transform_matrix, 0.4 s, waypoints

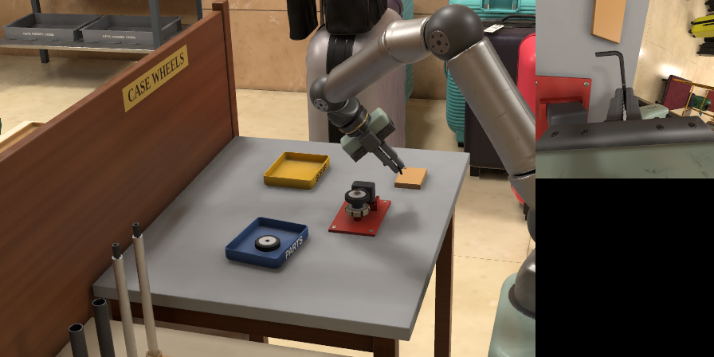R 387 -256 98, -59 -22 -77, -73 -26 63, 4. Base. Camera 29 1478 885, 32 -85 -42, -94 -33 -6
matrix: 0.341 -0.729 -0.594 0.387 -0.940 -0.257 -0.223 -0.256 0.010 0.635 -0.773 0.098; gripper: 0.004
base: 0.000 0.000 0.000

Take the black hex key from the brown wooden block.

matrix: 0.451 -0.371 -0.812 0.404 -0.893 -0.184 -0.412 -0.190 0.003 0.910 -0.414 0.117; gripper: 0.000
